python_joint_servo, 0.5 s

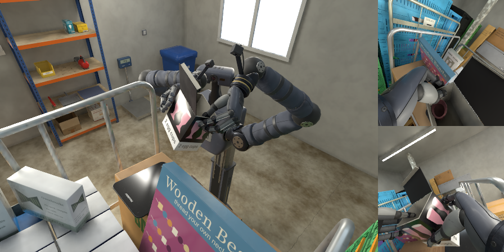R joints 132 2 -72 91 -135 77 -45, 445 203 1705, 52 81 -28, 82 -38 43, 96, tips 15 -12 123, 21 106 124, 4 106 125, -13 107 122, -28 104 102. L joints 6 137 42 88 108 -75 114, 472 313 1725, 73 -46 -50, -46 -88 13, 0, tips 16 -40 124, 21 -53 126, 4 -52 124, -12 -50 122, -28 -49 109. Torso joints 886. Camera 820 633 2071, -54 -58 -60, -74 67 1
right.servo_j([2.310, 0.030, -1.250, 1.587, -2.349, 1.347, -0.782])
right.gripper.move(0.096)
right.move_thumb(0.015, -0.012, 0.123)
right.move_index(0.021, 0.106, 0.124)
right.move_middle(0.004, 0.106, 0.125)
right.move_ring(-0.013, 0.107, 0.122)
right.move_little(-0.028, 0.104, 0.102)
left.servo_j([0.097, 2.389, 0.735, 1.531, 1.893, -1.314, 1.985])
left.gripper.move(0.000)
left.move_thumb(0.016, -0.040, 0.124)
left.move_index(0.021, -0.053, 0.126)
left.move_middle(0.004, -0.052, 0.124)
left.move_ring(-0.012, -0.050, 0.122)
left.move_little(-0.028, -0.049, 0.109)
torso.move(0.886)

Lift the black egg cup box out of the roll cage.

right.servo_j([2.310, 0.031, -1.251, 1.587, -2.351, 1.347, -0.782])
right.gripper.move(0.075)
right.move_thumb(0.009, 0.012, 0.127)
right.move_index(0.024, 0.097, 0.127)
right.move_middle(0.003, 0.096, 0.127)
right.move_ring(-0.017, 0.096, 0.124)
left.servo_j([0.097, 2.389, 0.735, 1.530, 1.895, -1.314, 1.986])
left.move_thumb(0.019, -0.074, 0.106)
left.move_index(0.019, -0.031, 0.116)
left.move_middle(0.004, -0.046, 0.121)
left.move_ring(-0.012, -0.045, 0.120)
